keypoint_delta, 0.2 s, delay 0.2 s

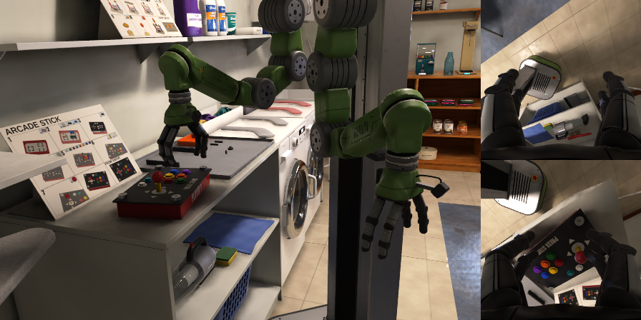R -168 307 1066, 0 100 0, -78 0 -63, 80, tips 18 -48 147, 18 48 147, -18 48 147, -18 -48 147. L 298 402 734, 0 100 0, -79 0 -62, 126, tips 18 74 147, 18 -74 147, -18 -74 147, -18 74 147. Base. Camera 477, -1 29 96, 100 5 0

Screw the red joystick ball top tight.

done
